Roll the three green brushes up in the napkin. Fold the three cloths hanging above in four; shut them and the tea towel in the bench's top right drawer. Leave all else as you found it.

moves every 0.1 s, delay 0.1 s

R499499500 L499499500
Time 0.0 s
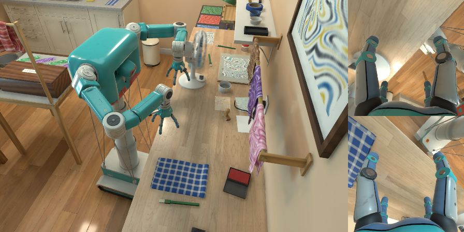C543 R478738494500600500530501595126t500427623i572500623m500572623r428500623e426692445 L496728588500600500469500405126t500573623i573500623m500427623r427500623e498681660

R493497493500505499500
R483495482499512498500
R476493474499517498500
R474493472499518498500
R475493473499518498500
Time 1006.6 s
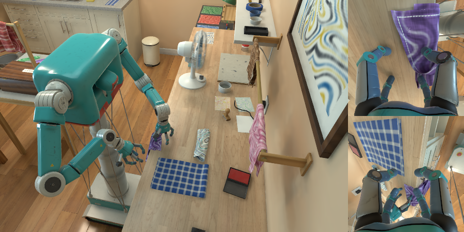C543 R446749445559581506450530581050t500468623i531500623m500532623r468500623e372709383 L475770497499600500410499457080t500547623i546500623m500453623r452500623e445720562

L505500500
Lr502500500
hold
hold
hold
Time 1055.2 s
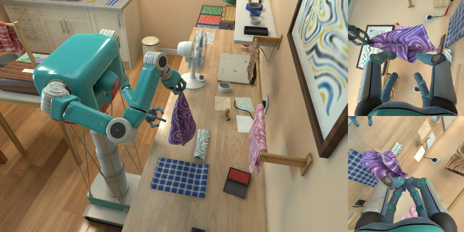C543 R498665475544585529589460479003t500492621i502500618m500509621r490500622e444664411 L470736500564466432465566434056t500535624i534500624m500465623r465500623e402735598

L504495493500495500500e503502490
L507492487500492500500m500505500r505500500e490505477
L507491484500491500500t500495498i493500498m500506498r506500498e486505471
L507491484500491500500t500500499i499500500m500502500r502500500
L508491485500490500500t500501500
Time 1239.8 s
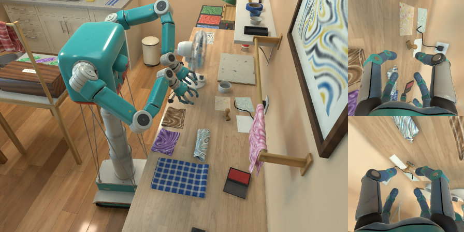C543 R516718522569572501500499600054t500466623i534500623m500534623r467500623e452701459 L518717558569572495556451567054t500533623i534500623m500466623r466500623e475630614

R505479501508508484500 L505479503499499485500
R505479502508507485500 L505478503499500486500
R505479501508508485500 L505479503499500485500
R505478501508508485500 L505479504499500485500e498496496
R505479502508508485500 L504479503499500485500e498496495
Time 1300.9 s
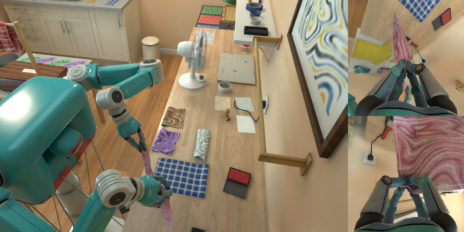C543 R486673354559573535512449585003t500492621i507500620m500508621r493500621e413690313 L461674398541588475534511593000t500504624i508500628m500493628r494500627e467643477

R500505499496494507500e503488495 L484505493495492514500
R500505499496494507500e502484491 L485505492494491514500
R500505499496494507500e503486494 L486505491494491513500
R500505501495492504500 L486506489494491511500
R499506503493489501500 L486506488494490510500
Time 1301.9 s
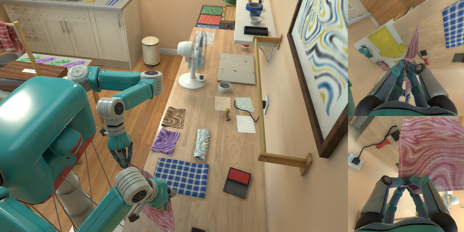C543 R486680355537587533487470594003t500492621i506500620m500509621r493500621e416679311 L447682386513593464488537592000t500504624i508500628m500493628r494500627e467653469

R499505504493488499500 L487506487495489510500
R499506504493488499500 L488506487495489510500
R499506504492488500500 L488505486494489509500
R499505504492487500500 L487505486494489509500
R499505504493487500500 L487506487494489509500
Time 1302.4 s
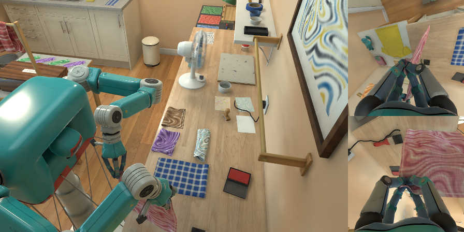C543 R486684356530591528466482592003t500492621i506500620m500509621r493500621e418675311 L441686378505590457463542583000t500504624i508500628m500493628r494500627e466659464

R499505504496487499500 L490506487496491505500
R500505504500487499500 L492506488499495501500
R500505503502487498500 L494505488500496499500
R499505503502488498500 L494505489500496499500
R499503502501492499500 L496503494
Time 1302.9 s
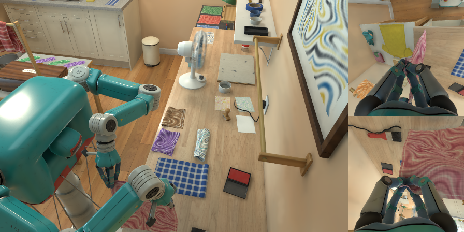C543 R487688358525591532444486582004t500492621i506500620m500509621r493500621e418675312 L436689371505588454450543576000t500504624i508500628m500493628r494500627e465663459

L498500498500499499500
R499498501
hold
hold
hold
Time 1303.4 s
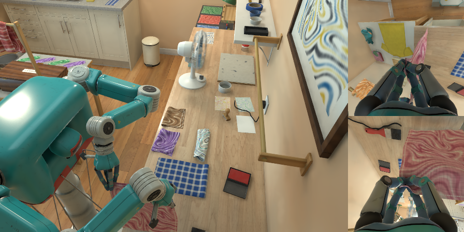C543 R487689359523591534440486579004t500492621i506500620m500509621r493500621e418675312 L436690370507589454450543575000t500504624i508500628m500493628r494500627e464663456

hold
L498499501
hold
hold
hold
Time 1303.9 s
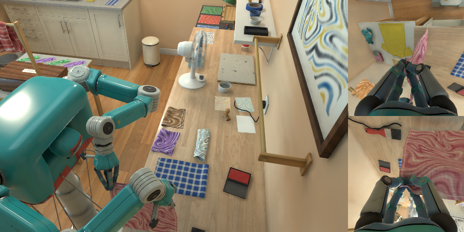C543 R487689359523591534440486579004t500492621i506500620m500509621r493500621e418675312 L436690370507589454450543575000t500504624i508500628m500493628r494500627e464663456

hold
hold
hold
hold
hold
hold
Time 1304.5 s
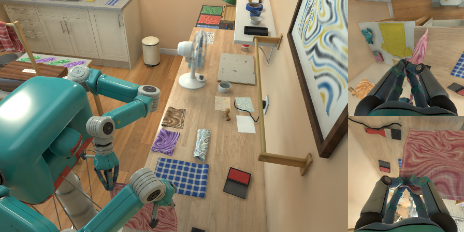C543 R487689359523591534440486579004t500492621i506500620m500509621r493500621e418675312 L436690370507589454450543575000t500504624i508500628m500493628r494500627e464663456

hold
hold
hold
hold
hold
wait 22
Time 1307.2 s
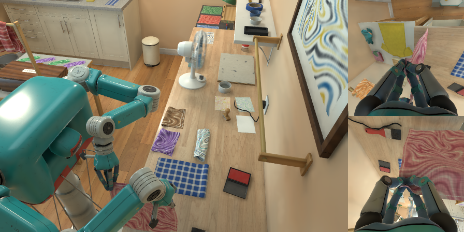C543 R487689359523591534440486579004t500492621i506500620m500509621r493500621e418675312 L436690370507589454450543575000t500504624i508500628m500493628r494500627e464663456

hold
hold
hold
hold
hold
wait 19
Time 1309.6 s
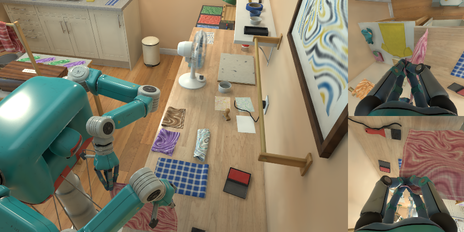C543 R487689359523591534440486579004t500492621i506500620m500509621r493500621e418675312 L436690370507589454450543575000t500504624i508500628m500493628r494500627e464663456

hold
R498501501 L498500501
R497504502 L497502502
R497505502 L497504502
R497505502 L497504502
R497505501 L497503502
R497505501 L497503502
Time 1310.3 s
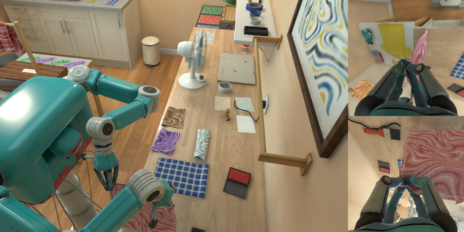C543 R486691359523591534440486579004t500492621i506500620m500509621r493500621e417677312 L435692371507589454450543575000t500504624i508500628m500493628r494500627e464664457

R497505502 L497504503
R498505505 L498505504
R499506508501500500500 L499505507501500500500
R500507510502499500500 L500506510503499500500
R501508511502499499500 L501507512504499499500
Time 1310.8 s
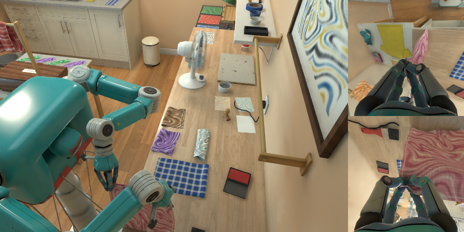C543 R485695361523591534440486579004t500492621i506500620m500509621r493500621e417680312 L434695372507589454450542575000t500504624i508500628m500493628r494500627e464666458

R501508512502500499500 L501508512503499499500
R501508514502500499500 L501508513503500499500
R502507514502500500500 L502508514504500499500
R502508513502500500500 L501508514504499499500
R502508513503499499500 L501508513504499500500
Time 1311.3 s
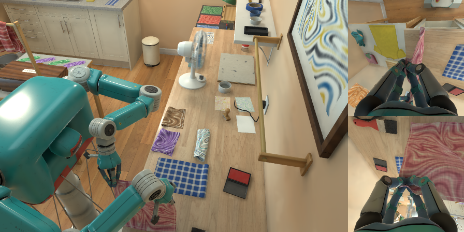C543 R487700368524590538440483578004t500492621i506500620m500509621r493500621e417683316 L436700379508591460450538577000t500504624i508500628m500493628r494500627e465667462

R501508513 L501508512503499500500
R501509513502500499500 L502508512504499499500
R501509513 L502508512504499499500
R501509512501500500500 L501509512504499499500
R502508512501499500500 L501509512504500499500
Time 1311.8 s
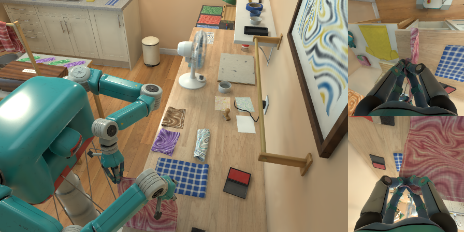C543 R488705375524588541439481577004t500492621i506500620m500509621r493500621e417686320 L437705386510594467448533579000t500504624i508500628m500493628r494500627e466669466

R501509512502499499500 L501509512504500499500
R501508512502500499500 L501508512504499499500
R501509512 L501508512504499499500
R502509512501500500500 L502509512504499499500
R501509512502500500500 L502509512504499499500
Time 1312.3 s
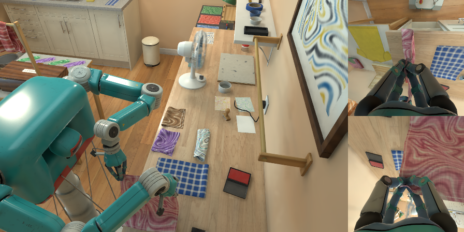C543 R489711381524587544438479576004t500492621i506500620m500509621r493500621e418689324 L438710392512596474448528581000t500504624i508500628m500493628r494500627e466670469

R501509513502499499500 L501509512504499499500
R501510512 L501510512503500499500
R501510512501500499500 L501510512503500499500
R501510512502500500500 L502510512503499499500
R502511511502500500500 L501511511
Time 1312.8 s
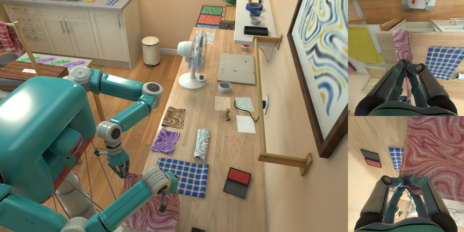C543 R491717387525585546438477575004t500492621i506500620m500509621r493500621e418691328 L440716399514597480448524582000t500504624i508500628m500493628r494500627e466672473

R501511511502500499500 L501512511502500500500
R501511512 L501511511503500500500
R501512512502500499500 L501511512503499499500
R501512512 L501512512502499499500
R501512511502499500500 L502512511502500499500
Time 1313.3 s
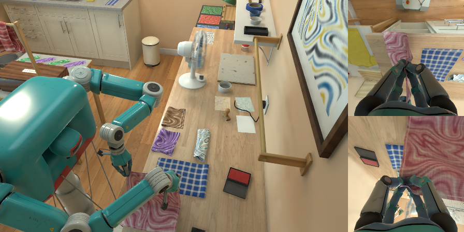C543 R492723394525583549437475574004t500492621i506500620m500509621r493500621e417694332 L441723405515598485447521582000t500504624i508500628m500493628r494500627e465675478

R501511512 L502512511502500500500
R501511512501500499500 L501511512503499500500
R501511511502500499500 L501511512
R501511511 L501512511502500499500
R501512512502500500500 L501512511503500499500
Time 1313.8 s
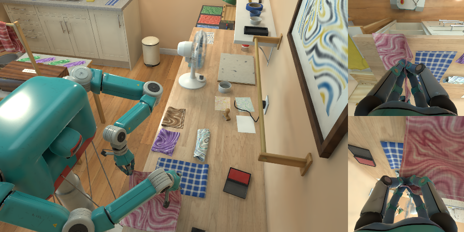C543 R493730400525582552437473573004t500492621i506500620m500509621r493500621e417696338 L442730411515598489446518583000t500504624i508500628m500493628r494500627e465678483

R501512512 L502511511
R501512511501499499500 L502511512502499500500
R501510511501499499500 L501511511502499500500
R500506507501500500500 L500506507502500499500
hold
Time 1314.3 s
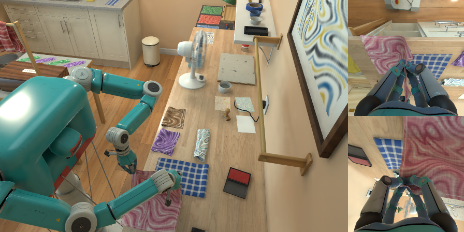C543 R494737406525580555436472571004t500492621i506500620m500509621r493500621e417697343 L443737417516598492446515583000t500504624i508500628m500493628r494500627e463681488

hold
L499499500
hold
hold
hold
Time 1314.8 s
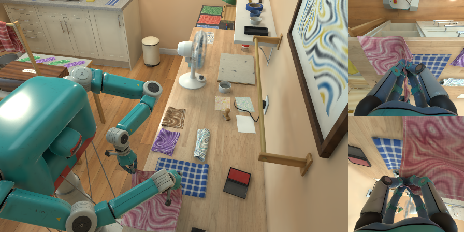C543 R494738406525580555436471571004t500492621i506500620m500509621r493500621e417697344 L443737418517598493446515583000t500504624i508500628m500493628r494500627e463681488

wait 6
R499498497 L498498495
R498498492 L497498490501500500500
R497498489 L497498487502500500500
R497498489 L497498487
R498498490 L497500488501499499500
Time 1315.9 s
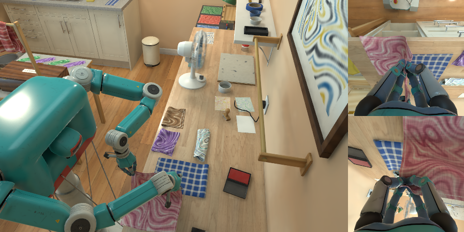C543 R494738403525580555436471571004t500492621i506500620m500509621r493500621e416698342 L443737414516598495446513583000t500504624i508500628m500493628r494500627e464681483

R498500491 L496501489502499499500
R497503490 L497503489
R497505489 L497505489501500500500
R497507489 L497507489501500500500
R497507490 L497508489502500499500
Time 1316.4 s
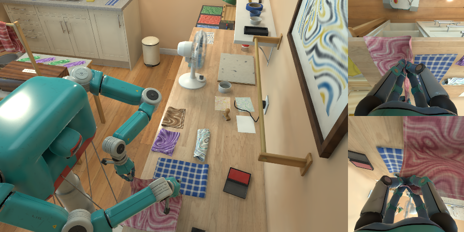C543 R493739398525580555436471571004t500492621i506500620m500509621r493500621e414700338 L442739408517598497446512583000t500504624i508500628m500493628r494500627e463683475

R497508489 L496509489502500499500
R497508489 L496509489
R497508490 L497509490501499500500
R497508490 L497508490502499500500
R497508489 L497508489502500499500
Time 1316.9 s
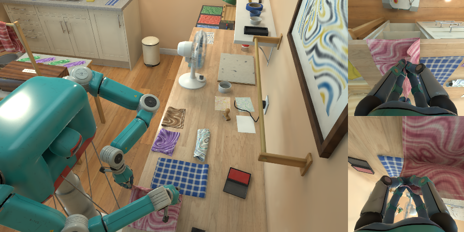C543 R492744392525580555436471571004t500492621i506500620m500509621r493500621e412703334 L440744402518598500445510583000t500504624i508500628m500493628r494500627e461686468

R496508488 L497509488
R496509489 L497509489501500500500
R497509490 L496508490502499500500e495502486
R497508490 L496508490e495501485
R497508489 L497508489502500499500
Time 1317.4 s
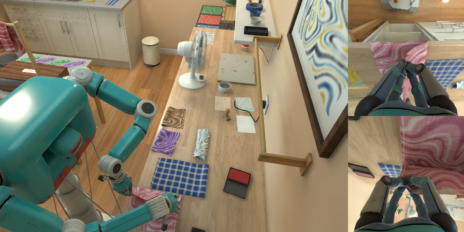C543 R491750386525580555436471571004t500492621i506500620m500509621r493500621e410705331 L439750396518598504445507583000t500504624i508500628m500493628r494500627e458688461

R497508489 L497509489
R497508490 L497508490502500500500
R497508491 L497508490
R497508490 L497508490502500499500
R497508490 L497508490
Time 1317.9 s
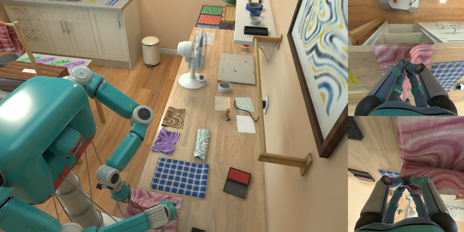C543 R490755381525580555436471571004t500492621i506500620m500509621r493500621e407707329 L438755391519598507445505583000t500504624i508500628m500493628r494500627e455690453

R497508490 L497507490502499499500
R497507490 L497508490
R497507490 L497508490502500500500
R497508490 L497508490502500500500
R497507491 L497507490
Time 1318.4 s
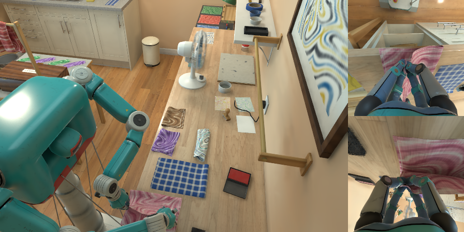C543 R488760375525580555436471571004t500492621i506500620m500509621r493500621e406708327 L437760385520598510444502583000t500504624i508500628m500493628r494500627e450692446

R498503494 L498504494
hold
R499499500
hold
hold
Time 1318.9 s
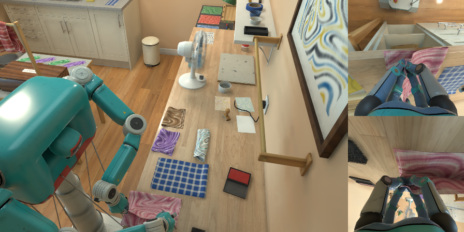C543 R488762372525580555436471571004t500492621i506500620m500509621r493500621e405709326 L436762382520597511444502583000t500504624i508500628m500493628r494500627e448693443

hold
R499501498 L499501498501500499500
R498503496 L498504496
R498505494 L498505494502500500500
R498505494 L498505493
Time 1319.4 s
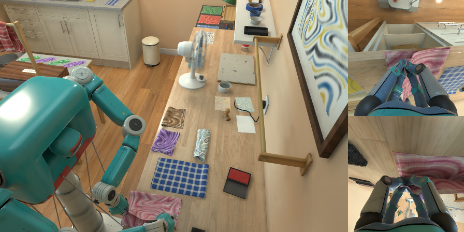C543 R488763371525580555436471571004t500492621i506500620m500509621r493500621e404709326 L436763381520597512444501583000t500504624i508500628m500493628r494500627e447693442

R498505494 L498505493501499500500
R497505494 L497505494
R497505493 L497505494501500499500
R498505493 L498505493
L499503496
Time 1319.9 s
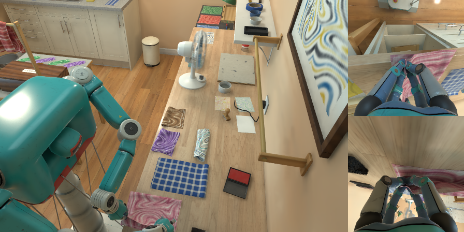C543 R487767367525580555436471571004t500492621i506500620m500509621r493500621e403710325 L435767377521597515443499582000t500504624i508500628m500493628r494500627e443694438

hold
hold
hold
hold
R499499500 L499499500501500500500
hold
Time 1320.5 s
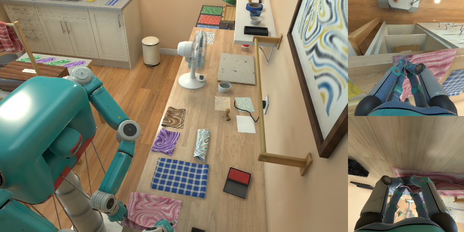C543 R487767367525580555436471571003t500492621i506500620m500509621r493500621e403710325 L435768377521597515443500583000t500504624i508500628m500493628r494500627e441695436

hold
hold
hold
hold
hold
R499498500
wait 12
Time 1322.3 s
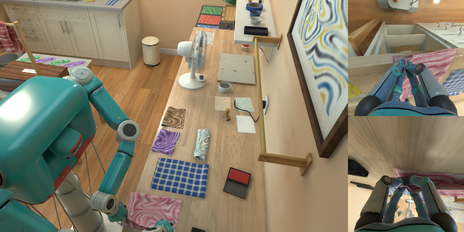C543 R487767367525580555436471571003t500492621i507500620m500509621r493500621e403710325 L435768377521597515443499582000t500504624i508500628m500493628r494500627e441695436

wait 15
L499498500499500500500t500488492i475500485m500525486r522500486
R500498500 Lt500493496i483500490m500517491r515500491
R501498500t500504498i494500497m500492496r507500496 L499499500499500500500t500504498i500500495m500499496r499500496
Rt500497501i503500501m500501500r498500500 L499499500499500500500t500503500i498500495m500500496r500500496
R500498498t500493502i508500503m500506502r492500502 L499499499498500500500t500510500i505500495m500491496r493500496
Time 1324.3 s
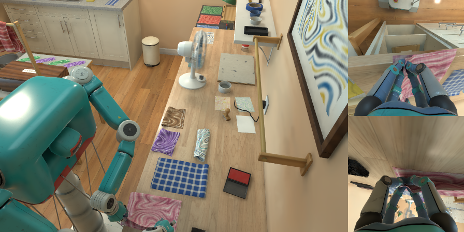C543 R487767367525580555436471571004t500492621i507500620m500509621r493500621e404710325 L435768377521597514444500583000t500504623i509500627m500491628r493500626e441695436

R499497496499500500500t500492502i510500503m500507502r490500503 L498499497497500501500t500506501i500500496m500499494r498500497
R499497494t500493501i509500502m500507501r491500502 L498499496496501501500t500511500i507500496m500493495r492500497
R499498494499500500500i506500501m500506501r494500501 L498499495496501501500t500505500i505500499m500497499r495500500
R499498494499500500500m500503500 L497499495497501501500t500505500i507500501m500494501r494500501
R499497494499500500500t500498500i503500500m500503500r498500500 L497499495497501500500t500504500i506500502m500494502r494500501
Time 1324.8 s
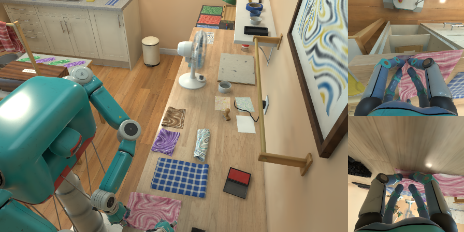C543 R487767364525580554436472572021t500482623i517500623m500517623r483500623e404709324 L435768375519598509444504583017t500516623i514500621m500486621r486500621e442695438

R498497494499501500500 L497499495496500500500t500503500r496500501
R499497495498501500500t500498500i502500500m500502500r498500500 L498498496496500501500t500503500i504500501m500496501r496500501
R498494496497500501500 L498494497496501501500t500501500
R499490496496500501500t500498500i502500500m500502500r498500500 L499490497495501501500t500502500i502500500m500498500r498500500
R499489495496501501500r498500500 L499488497494501501500
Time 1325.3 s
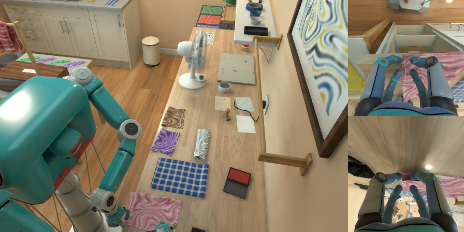C543 R487766361525582551437474573027t500480623i520500623m500520623r480500623e403709322 L434767372518598502445508583027t500521623i520500623m500480623r480500623e443696439

R498487495495501501500t500498500i502500500m500502500r498500500 L499486498494501501500t500502500i502500500m500498500r498500500
R497481497494501501500 L499481502495501501500
R496475498494501501500t500498500i502500500m500502500r498500500 L499476505495501501500t500502500i502500500m500498500r498500500e515490513
R496472498494501501500 L499473507494501501500i502500500r498500500
R496474499494501501500 L499475507495501501500
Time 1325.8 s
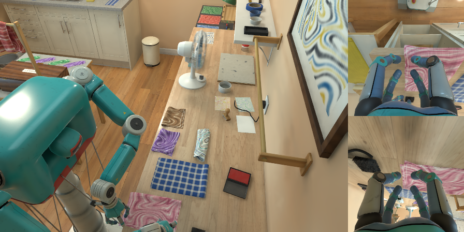C543 R486757359524587542439480576031t500477623i523500623m500522623r478500623e403707318 L433758372516598491446516583032t500523623i522500623m500478623r478500623e448693444

R498483499496501501500 L499484505497501501500
L499493502499500500500
hold
hold
hold
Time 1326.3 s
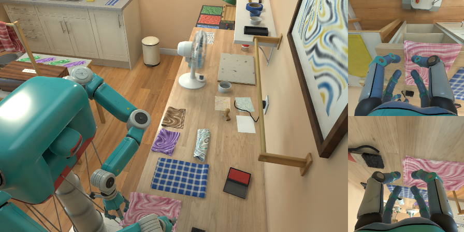C543 R485751358523590537440484578033t500476623i524500623m500523623r477500623e404704315 L433752374515598486447520582034t500524623i524500623m500477623r476500623e452691448

hold
R499498501
R499499501
R499499501
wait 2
R489497502498500499500t500494500i506500500m500506500r494500500 L498500507501507498500t500505500i505500500m500494500r495500500
R480495503496501497500 L496500514503514495500
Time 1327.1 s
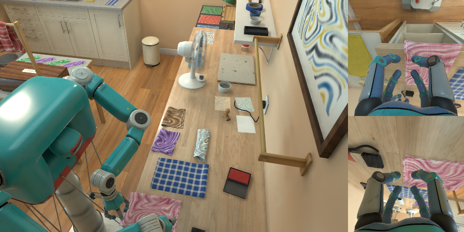C543 R485751359524590537440484578034t500476623i524500623m500524623r476500623e404704316 L433752374515598486448520583034t500524623i524500623m500477623r476500623e452691448

R475495502495501497500 L496500517504517493500
R475495502495501497500 L496499516504517493500t500502500
R477496502495501497500 L496500516504517494500i501500500r499500500
R477496503495501497500 L497500517504517494500
R476496503495501497500 L497500517504517494500
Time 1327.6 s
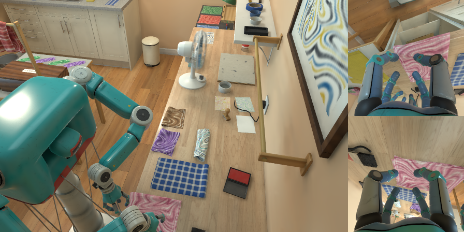C543 R472749360529592528441495580045t500471623i529500623m500529623r471500623e396709309 L432752383522597487478518596045t500529623i529500623m500471623r471500623e455688451

R476495502494502497500 L496500516504516494500
R476495502495502497500 L496500516504516494500
R477496503495501497500 L496500516504517494500e505489502
R477497504495501498500 L497500516504517494500e505489502
R477498505495501498500t500496500i504500500m500505500r495500500 L497501515504516493500t500504500i505500500m500496500r495500500e504491501
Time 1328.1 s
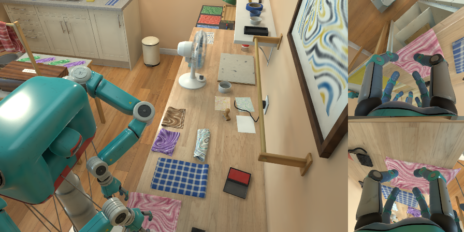C543 R460748361535592518443506582045t500471623i529500623m500529623r471500623e388711305 L430753391529595486511512599045t500529623i529500623m500471623r471500623e458683454

R477501506496501496500t500495500i505500500 L497502513504515493500t500505500m500495500e502493498
R478503507496501494500 L498503511505514492500
R478505508497501494500 L499504510506513491500
R479506509497501494500 L499505510506513491500i501500500r499500500
R479507510497501494500 L499505510506513491500
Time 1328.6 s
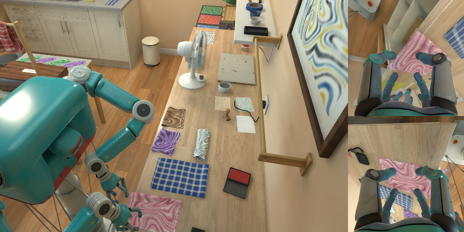C543 R448749364543590510446517582055t500466623i534500623m500534623r466500623e381716304 L430755398539591485538499593055t500534623i534500623m500466623r466500623e459679452

R479507510497500494500 L499505510506513491500
R478507510498500494500e480512505 L499505510506512491500
R478507509498501493500 L499505510506512491500
R479507510497501493500 L499505509506513490500
R479506510497501494500 L499505510506513491500
